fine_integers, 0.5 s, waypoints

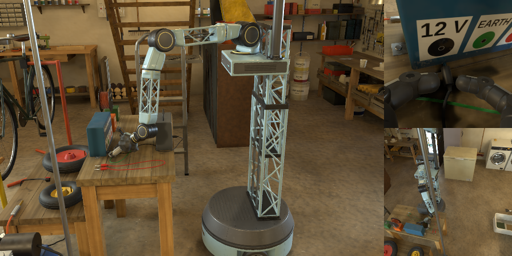R 819 192 11, 74 -38 -55, -37 -92 14, 20, tips 0 -23 158, 30 125 157, 0 21 160, -30 125 156. Base. Camera 488 2017 833, -6 -93 -36, -100 7 -2
81922,19238,1122,25030,-3906,12875,2015,0,-2285,15786,3034,12485,15690,0,2060,15988,-3034,12519,15640,0,0,0

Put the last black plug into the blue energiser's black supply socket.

81771,19238,901,25028,-3902,12899,548,0,-1582,15796,3034,12456,15687,0,1174,15990,-3034,12451,15711,3,0,-2
